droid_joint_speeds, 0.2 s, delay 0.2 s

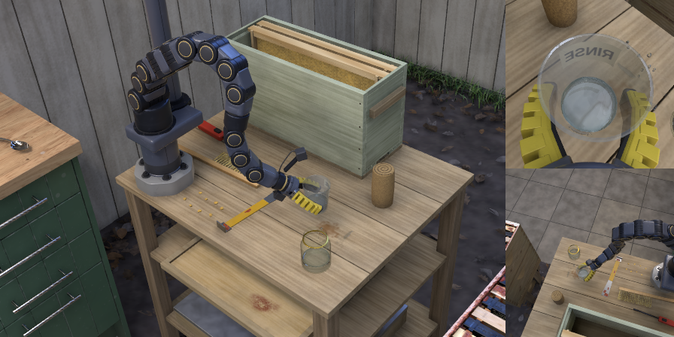R joints 5 19 -11 33 146 23 9, 439 126 76, 59 57 -57, 68 -73 -3, 56. Camera 1282 -848 1178, -58 54 -61, 72 69 -8

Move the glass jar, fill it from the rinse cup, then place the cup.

[0.00, 0.06, 0.09, -0.02, -0.04, 0.00, -0.23, 0.48]
